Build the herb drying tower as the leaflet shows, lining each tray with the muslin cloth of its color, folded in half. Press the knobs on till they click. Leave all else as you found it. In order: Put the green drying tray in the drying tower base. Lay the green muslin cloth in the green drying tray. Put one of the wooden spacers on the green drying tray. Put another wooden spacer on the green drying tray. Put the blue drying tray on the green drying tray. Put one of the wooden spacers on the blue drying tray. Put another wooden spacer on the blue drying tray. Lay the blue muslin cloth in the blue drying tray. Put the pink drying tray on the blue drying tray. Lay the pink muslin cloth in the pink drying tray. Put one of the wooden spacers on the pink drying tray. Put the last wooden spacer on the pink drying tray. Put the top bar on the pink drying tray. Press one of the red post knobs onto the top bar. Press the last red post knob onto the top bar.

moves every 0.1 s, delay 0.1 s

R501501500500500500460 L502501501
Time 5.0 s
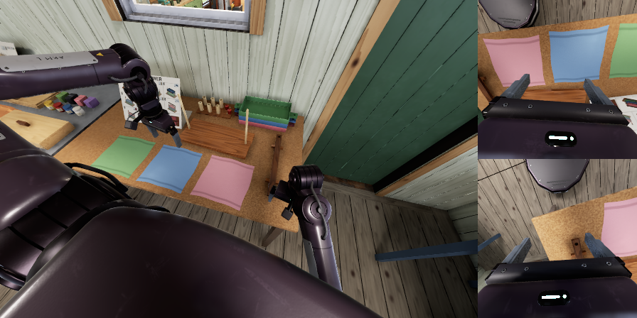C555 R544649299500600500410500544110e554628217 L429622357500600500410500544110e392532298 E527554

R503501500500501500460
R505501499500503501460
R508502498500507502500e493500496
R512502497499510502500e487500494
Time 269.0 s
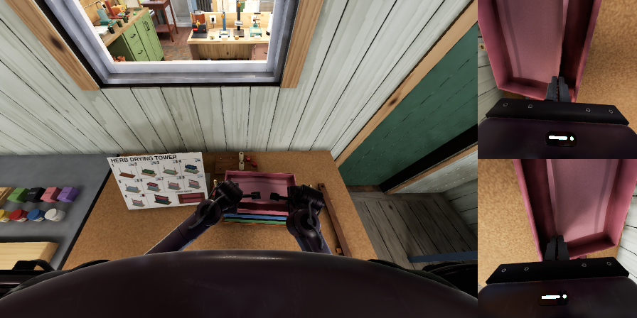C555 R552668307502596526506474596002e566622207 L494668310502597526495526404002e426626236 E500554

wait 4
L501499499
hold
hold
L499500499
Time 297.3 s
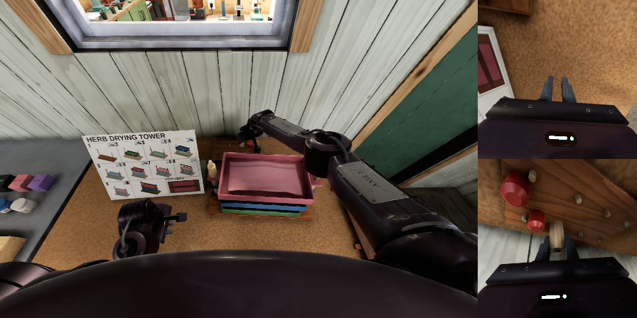C556 R503668397473586544415500447026e552578304 L438658280500600506500506400016e444612187 E500554

hold
hold
hold
R501495498e498498499 L500496499e499499503
R501489498e498491499 L500490499e499492503
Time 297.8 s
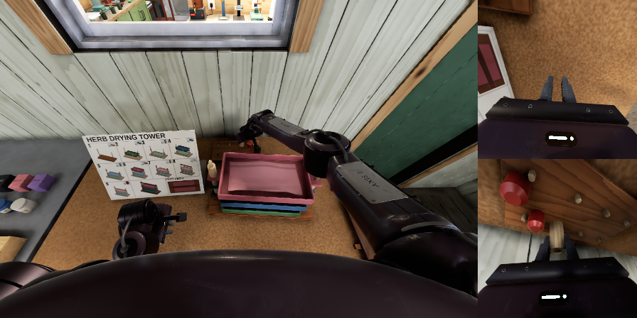C556 R502668397473586544415500447026e551578304 L438658280500600506500506400016e444612187 E500554

R501483498e497484499 L501484499e499485503
R501477498e499480500 L501478499e499482503
R501472498e503477501 L500474498e498482503
R501475498e501479501 L500476499e498483503
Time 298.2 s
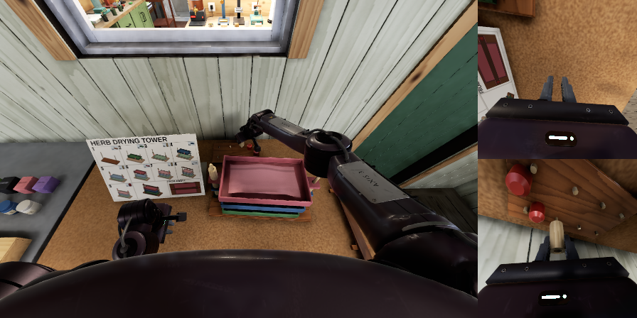C556 R502668397473586544415500447026e552578304 L438658280500600506500506400016e444612187 E500554

R501480498e496482499 L501481499e499483503
R500482498e495482499 L501482499e500482503
R501480498e496481499 L500481499e500482503
R501477498e498480500 L500479499e499482503
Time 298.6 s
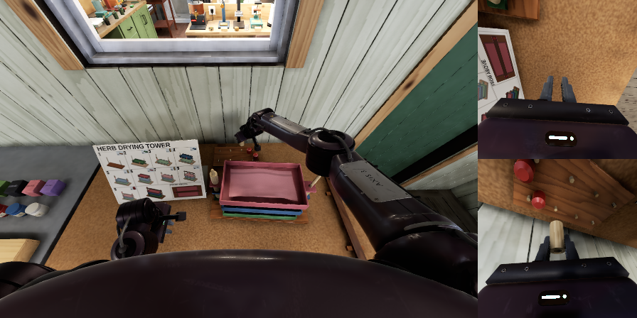C556 R502667397473586543415500447026e553577305 L438657280500600506500506400016e443612187 E500554

R501478498e497480500 L501479499e499482503
R501480498e496481499 L501480498e499482503
R500480498e496482499 L500481498e500482503
R500479498e496482499 L500480499e500483503
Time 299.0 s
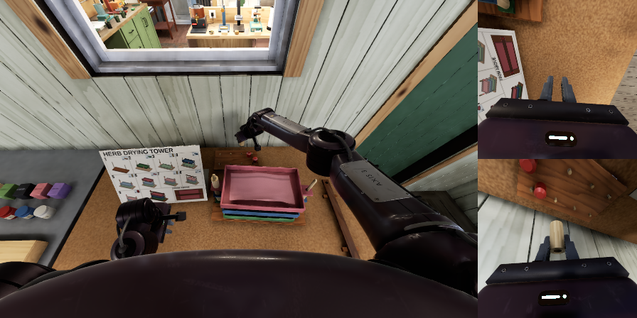C556 R503667397473586544415500447026e553577305 L438657280500600506500506400016e443612187 E500554

R501480498e496481499 L501481499e499483503
R501483498e494483499 L501483499e500483503
R501487498e490486498 L500488499e502483502
R501493497e492493498 L500494499e501491502
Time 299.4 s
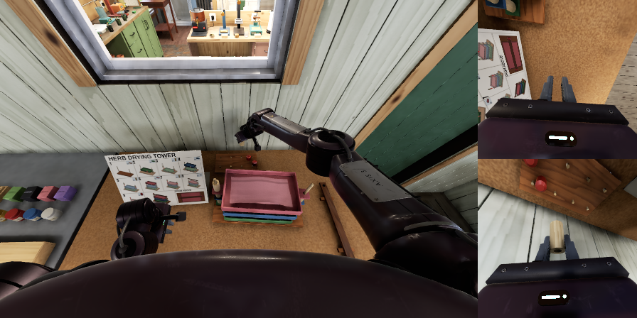C556 R502667397473586544415500447026e553577305 L438657280500600506500506400016e443612187 E500554

Re496499499
hold
hold
R501494496
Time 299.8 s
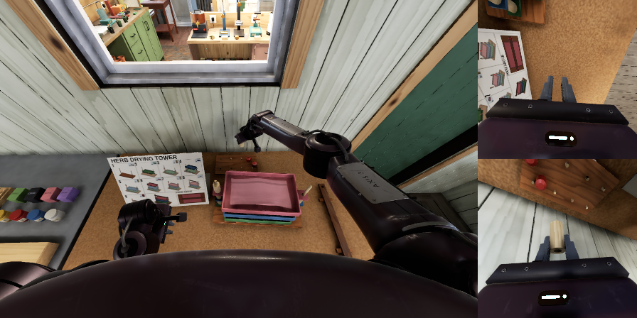C555 R502669397473586543415500447026e552579304 L438659280500600506500506400016e444612187 E500554

R502488494
R504481490
R504474487
R505467484
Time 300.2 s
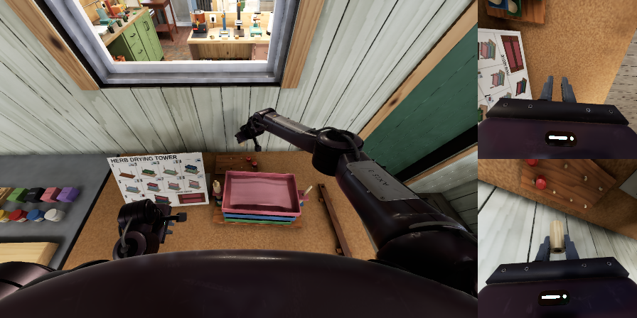C556 R503666396473586544415500447026e560577305 L438659280500600506500506400016e444612187 E500554

R505463482e530481501
R505462481e527480500
R506464480e525483498
R510470478e526487495
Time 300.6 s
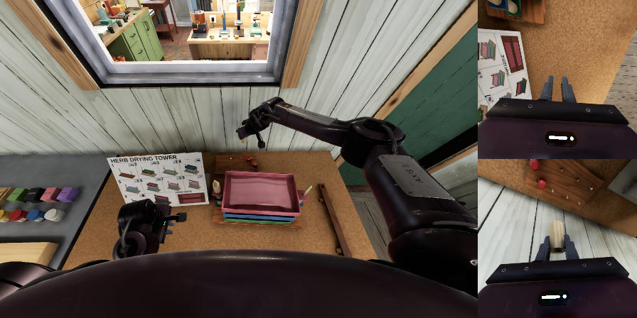C556 R505649388473586544415500447026e574569305 L438658280500600506500506400016e444612187 E500554

R516477476
R523485473
R528491470
R530495469
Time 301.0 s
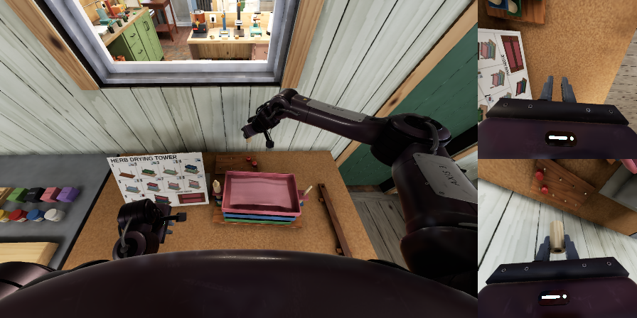C556 R512638378473586544415500447026e588564301 L438658280500600506500506400016e444612187 E500554

R530495469
R529495469e531493478
R528495469
R528495470
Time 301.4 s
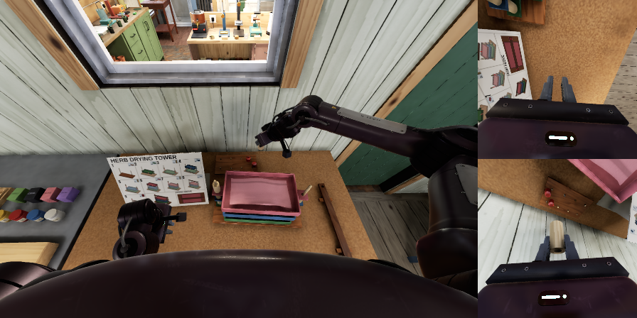C555 R525636364473586544415500447026e604563291 L438658280500600506500506400016e443612187 E500554

R529495470
R529495469
R528495469
R528495469
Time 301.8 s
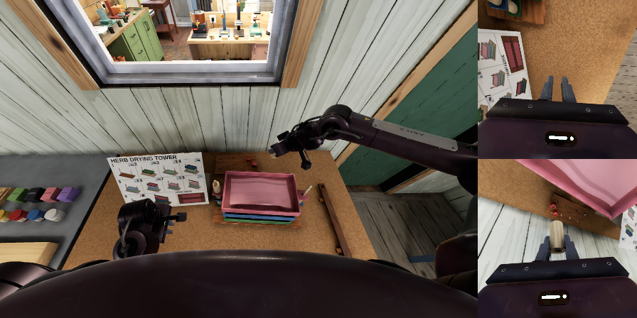C555 R538634351473586544415500447026e617561278 L438658280500600506500506400016e443612187 E500554

R528495470
R528495470
R528495470
R529494469
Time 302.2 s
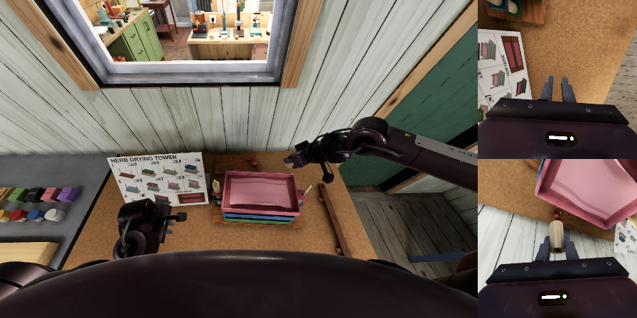C555 R549632340472586544415500447026e626558261 L438658280500600506500506400016e443612187 E500554

R528494469
R528495469
R526497471
R518504480
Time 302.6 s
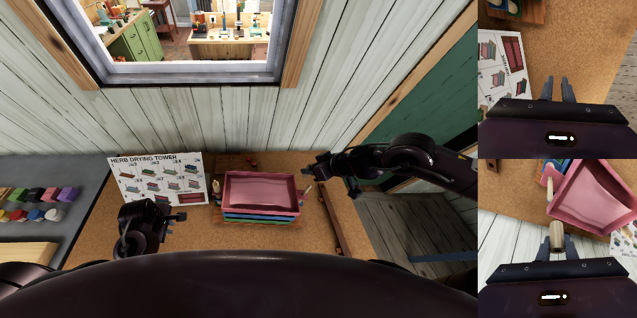C555 R564630325472586544415500447026e631554240 L438658280500600506500506400016e443612188 E500554

R509512489
R503515496
R501512499
R499506499
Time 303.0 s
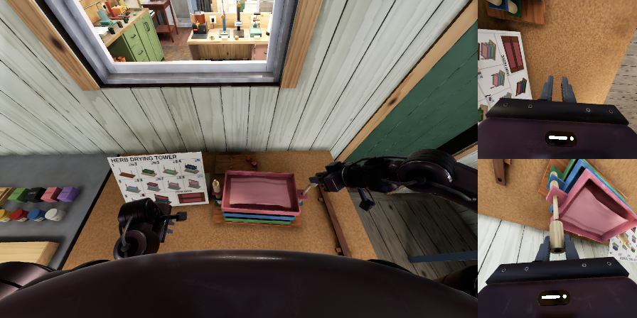C555 R570634320472586544415500447026e631552232 L438658281500600506500506400016e443612188 E500554

L499500498
hold
hold
R499499499
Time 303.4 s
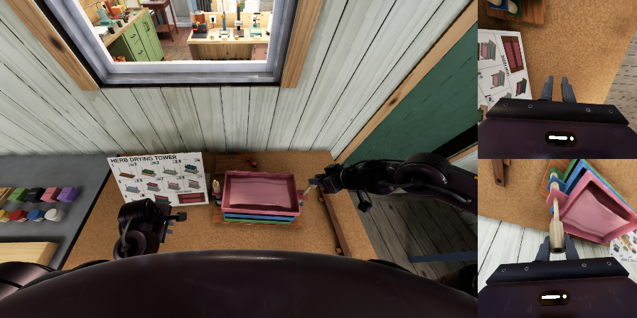C555 R570636319472586543415500447026e631552232 L438658280500600506500506400016e443612188 E500554

hold
R498499500
R497499500
R498499500
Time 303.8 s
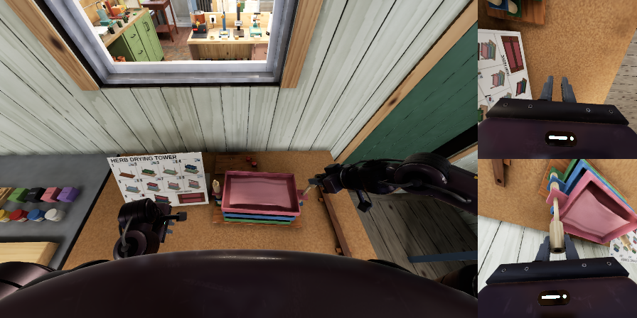C555 R570636320472586543415500447026e631552232 L438658281500600506500506400016e443612188 E500554

hold
hold
R498500499
R498501499
R498503499
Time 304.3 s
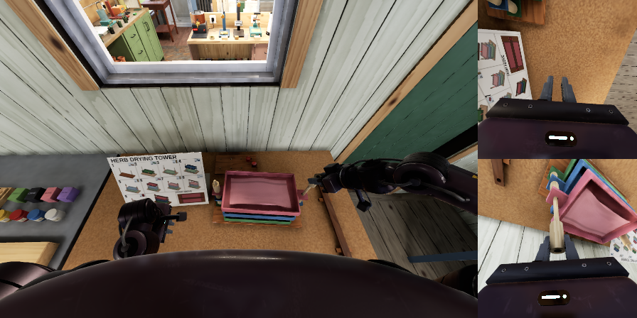C555 R569636320472586543415500447026e631553233 L438658281500600506500506400016e443612188 E500554

R498505499
R499506499
R499507498
R499507498
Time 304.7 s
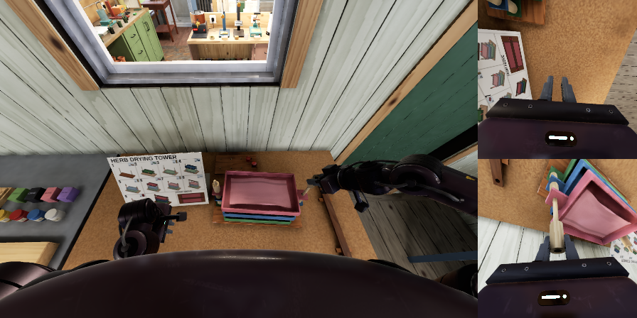C555 R569638320472586543415500447026e631553234 L438658281500600506500506400016e443612188 E500554

R499505499
R499503499
R499502499
hold
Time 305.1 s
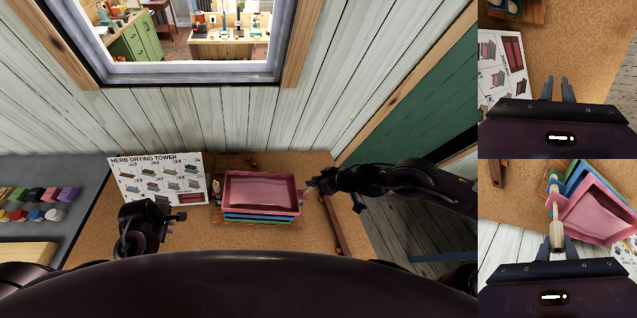C555 R569641320472586543415500447026e631553235 L438658281500600506500506400016e443612188 E500554

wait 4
R499499498
hold
hold
R499502499
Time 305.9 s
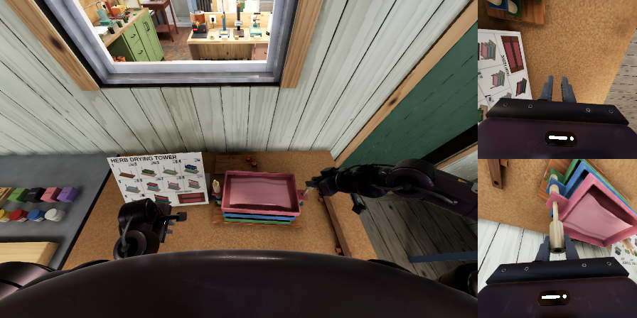C555 R569641320472586544415500447026e631553235 L438658280500600506500506400016e443612188 E500554

R499505499
R499509499
R499512499
R499516499
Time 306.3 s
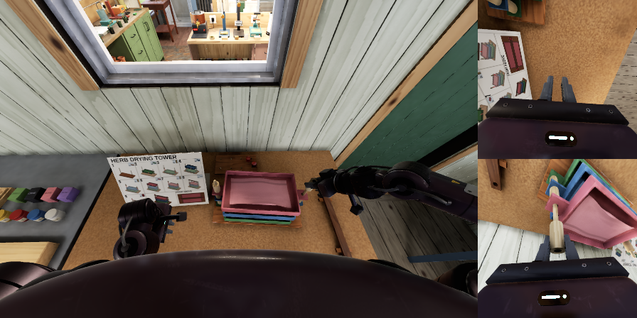C555 R569645320472586543415500447026e631554236 L438658281500600506500506400016e443612188 E500554

R499519499
R499521499
R499520499
R499517499
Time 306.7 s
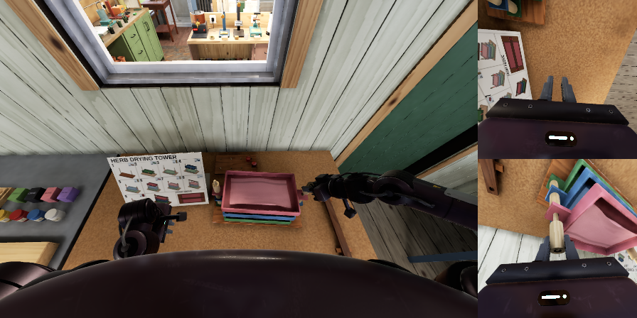C555 R569654320472586543415500447026e631556239 L438658281500600506500506400016e443612188 E500554

R499514499
R499510499500500499500
R499506499
hold
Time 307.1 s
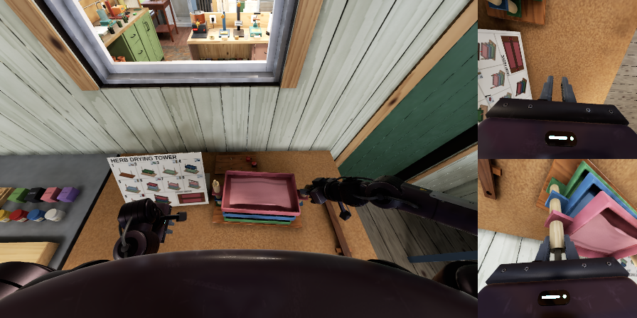C555 R569660320473586543415500447026e630558243 L438658280500600506500506400016e443612188 E500554

R499500498
hold
hold
R499499499500500500514
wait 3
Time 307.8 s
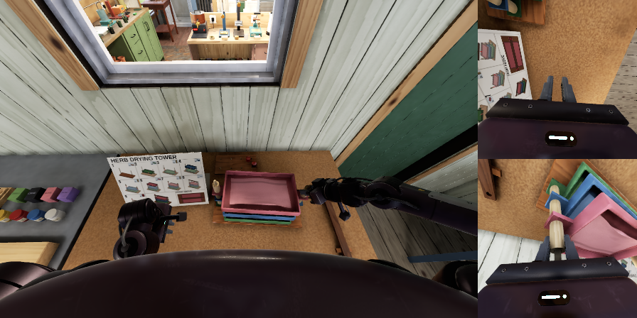C555 R569660320473586543415500447026e630558243 L438658280500600506500506400016e443612188 E500554

hold
hold
hold
hold
R500495497
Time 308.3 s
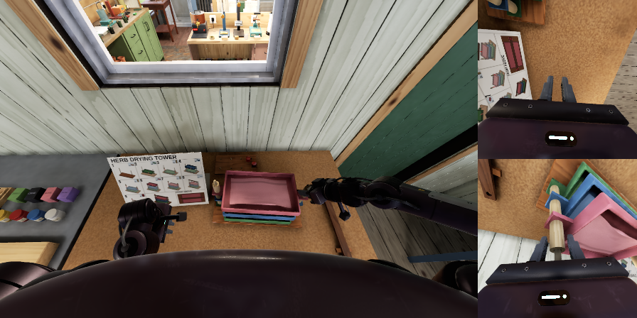C555 R569660320473586543415500447040e630558243 L438658280500600506500506400016e443612188 E500554

R501489495
R503481493
R505475490
R506469487
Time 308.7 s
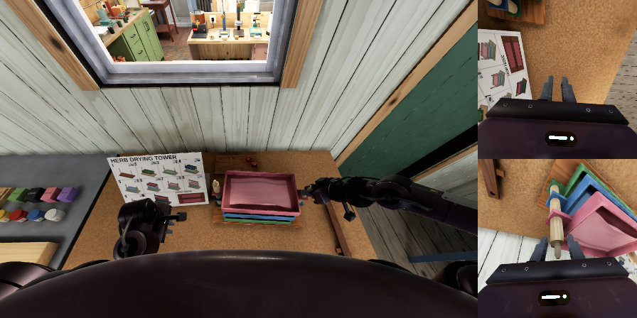C555 R570654318473586543415500447040e631556239 L438658280500600506500506400016e443612188 E500554

R508466485e500488466
R512472485498502499500e499494470
R517483487496505499500e497495478
R523497489493507498500
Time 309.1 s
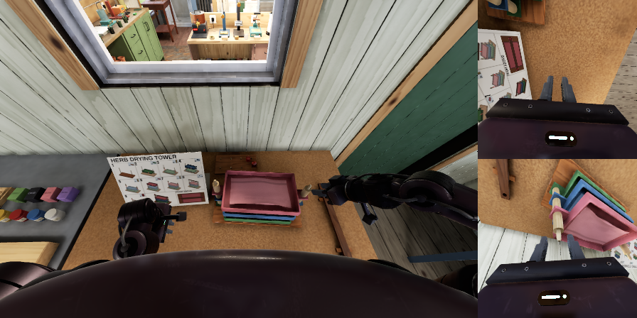C555 R575641312475587543414500449040e631551226 L438658281500600506500506400016e443612188 E500554

R527507490490508497500
R529510492490509497500
R529512491490510497500
R529511490490510497500
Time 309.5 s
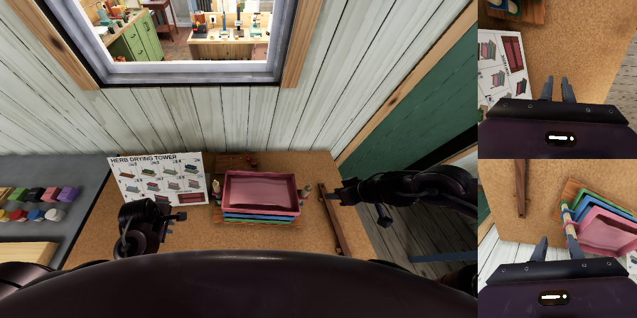C555 R588645308483593533408497461040e630550224 L438658281500600506500506400016e443612188 E500554

R528510490490510497500
R529511490490510496500
R529511490490510496500
R528510490490510497500
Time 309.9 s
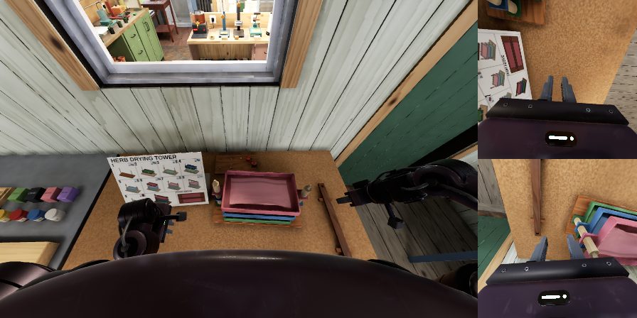C555 R601650304492598520403497476040e631550227 L437658281500600506500506400016e443612188 E500554

R528511490490510497500
R527512490490510497500
R525514491490509497500
R518521493493506497500
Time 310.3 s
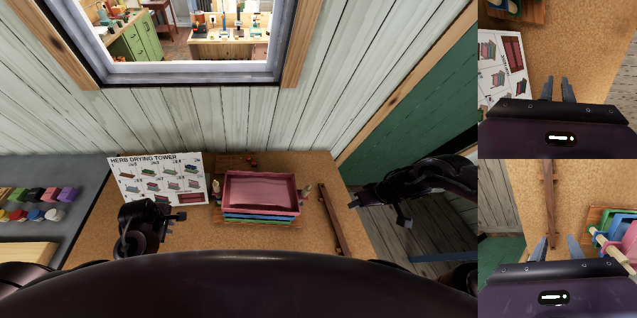C555 R614655300498600505400498492040e631552232 L437658281500600506500506400016e443612188 E500554

R510529496497503498500
R504534498499501499500
R500538498
R499540499
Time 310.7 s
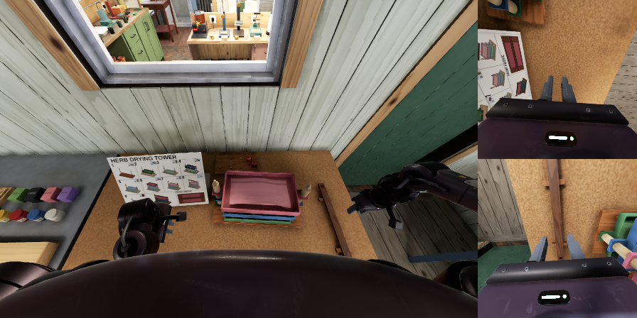C555 R618669299500600500400500496040e631555239 L437658281500600506500506400016e443612188 E500554

R499539499
R499535499
R499529499e496510516
R499519499
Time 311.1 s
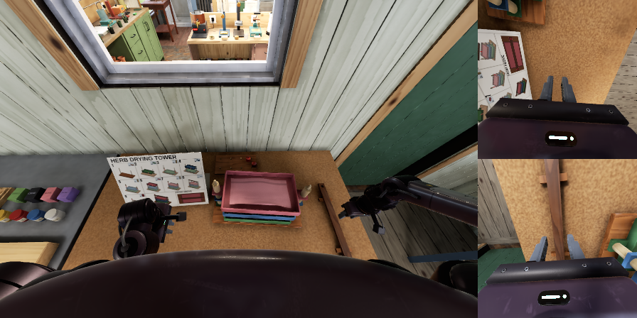C555 R618686299500600500400500496040e629562247 L437658280500600506500506400016e443612188 E500554

R499511500
R499506498
hold
hold
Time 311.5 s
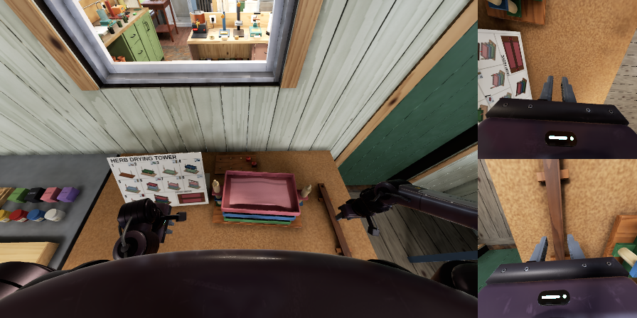C555 R618691299500600500400500496040e628564251 L437658280500600506500506400016e443612188 E500554

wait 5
R499501500500500500513
R499505500
R499510499
R499514499
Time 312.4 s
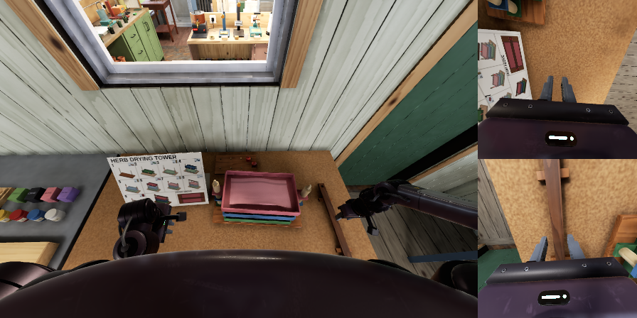C555 R618692299500600500400500496040e628565252 L437658280500600506500506400016e443612188 E500554

R500517499
R499520499
R499521499
R499521499
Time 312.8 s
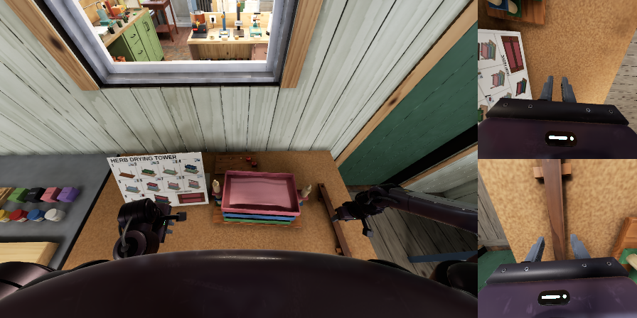C555 R619701299500600500400500496053e626570256 L437658280500600506500506400016e443612188 E500554

R499518499
R499515499
R499510499
R499506498
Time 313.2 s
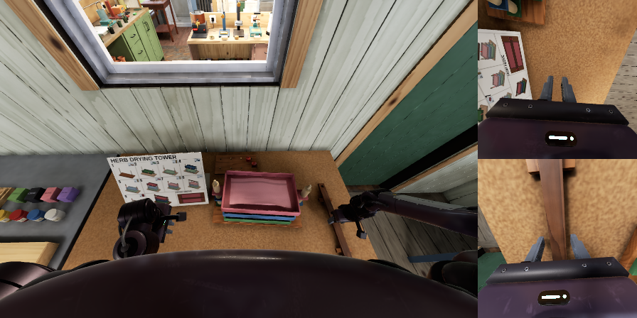C555 R618709299500600500400500496053e623575260 L437658280500600506500506400016e443612188 E500554

R499502500
hold
R499499499
hold
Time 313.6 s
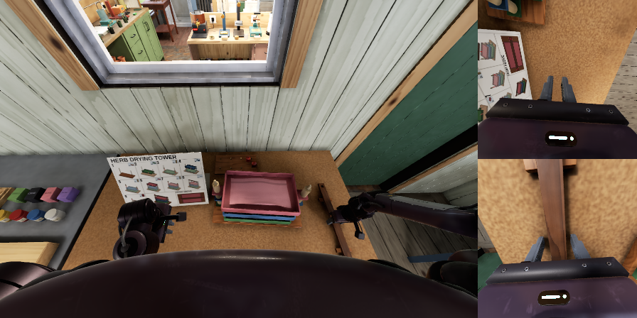C555 R618711299500600500400500496053e622577260 L437658280500600506500506400016e443612188 E500554

R500499499500500500492
hold
hold
hold
hold
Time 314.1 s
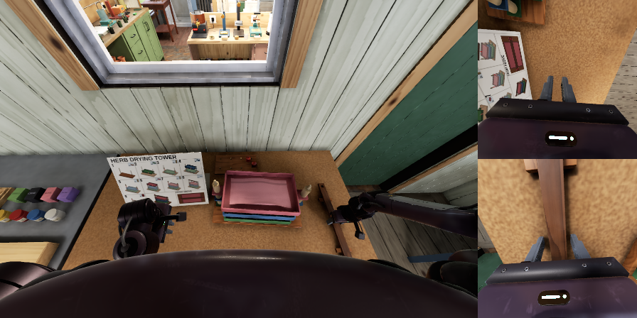C555 R619711299500600500400500496053e622577260 L437658280500600506500506400016e443612188 E500554

R499499499500500500492
hold
R499499499500500500492
hold
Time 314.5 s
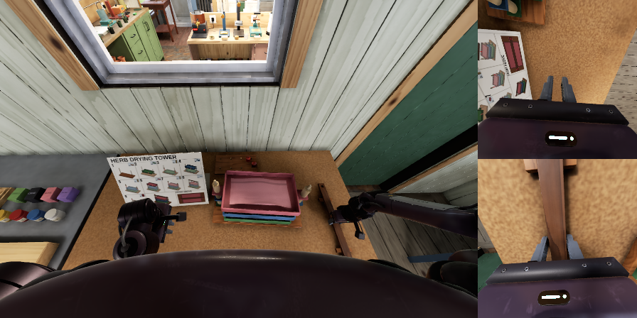C555 R618711299500600500400500496037e622577260 L437658280500600506500506400016e443612188 E500554

R499499499500500499492
hold
R499499499500500500492
hold
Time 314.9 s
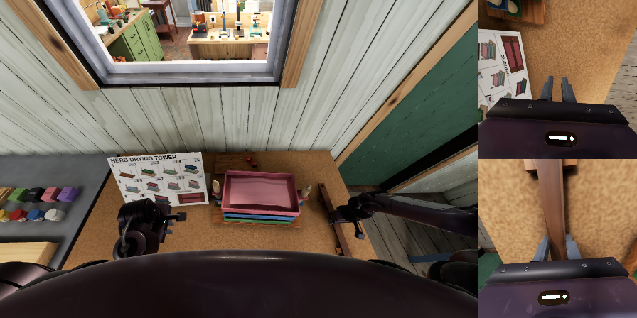C555 R618711299500600500400500496031e622577260 L437658280500600506500506400016e443612188 E500554

hold
R499494499
R499489499
R499481500
R499474500
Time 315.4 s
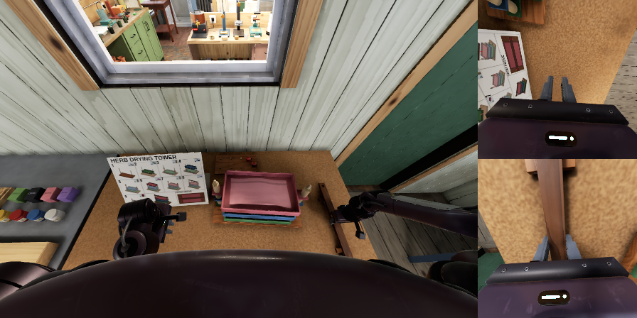C555 R618710299500600500400500496031e623575259 L437658280500600506500506400016e443612188 E500554

R499468499
R499463499
R500461499
R499462499
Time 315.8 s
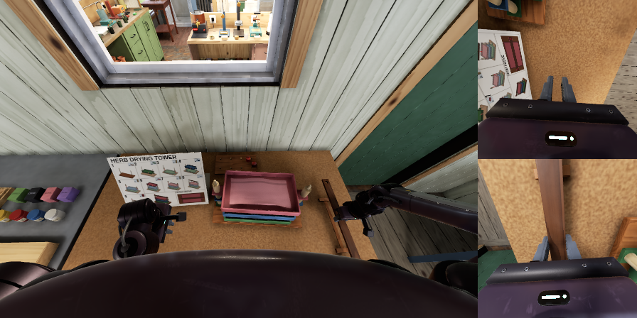C555 R618696299500600500400500496031e627567253 L437658280500600506500506400016e443612188 E500554

R499462499
R499461499
R499461499
R499463499
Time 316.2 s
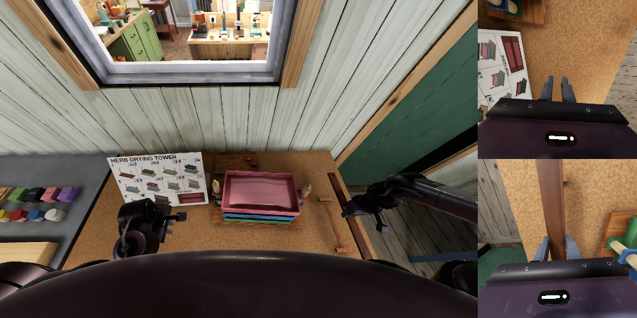C555 R618679299500600500400500496031e630559244 L437658280500600506500506400016e443612188 E500554

R499467499
R499472499
R499480499
R499487499
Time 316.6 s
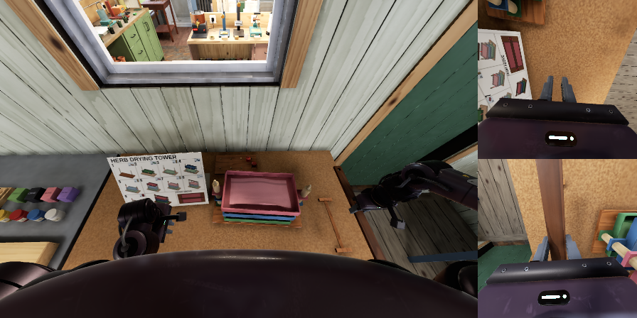C555 R618664299500600500400500496031e631555238 L437658281500600506500506400016e443612188 E500554

R499493499
hold
hold
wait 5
R498494499
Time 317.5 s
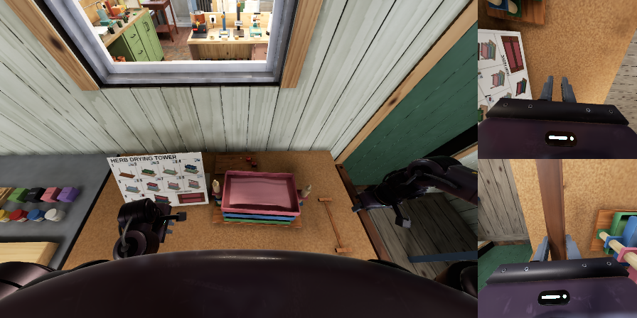C555 R618661299500600500400500496031e631554237 L437658280500600506500506400016e443612188 E500554

R497488499500499500500
R495480500500498500500
R494473500500497500500
R492466501500496500500
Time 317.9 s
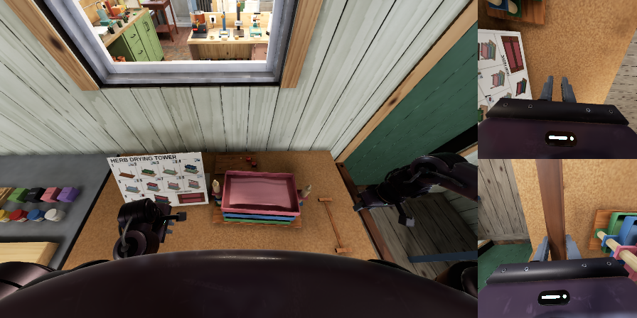C555 R617656299500600500400500494031e631553235 L437658280500600506500506400016e443612188 E500554

R490463501500495500500
R484470503500492500500
R477480504500489500500
R471489506500487500500
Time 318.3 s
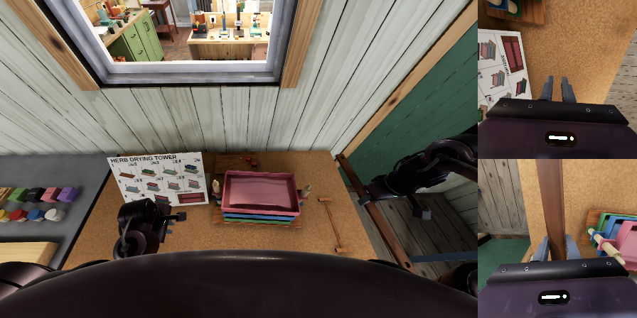C555 R613642300500600500401500486031e631551233 L437658281500600506500506400016e443612188 E500554

R467496506500486500500
R465499507500486500500
R466500506500486500500
R466500506500486500500
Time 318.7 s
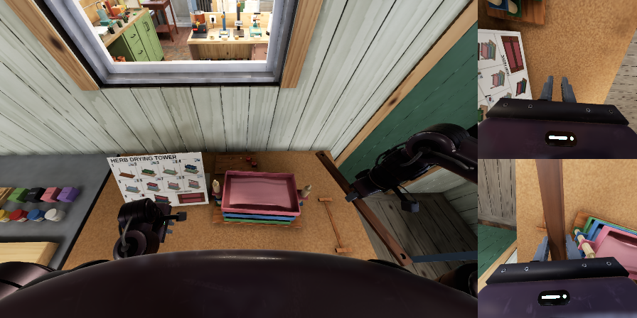C555 R599640303500600500406500465031e631554240 L437658281500600506500506400016e443612188 E500554

R465499506500485500500e496504527 Le499500499
R465499507500485500500e494503530
R465499508501486500500e493503529
R465500506500486500500e492504529
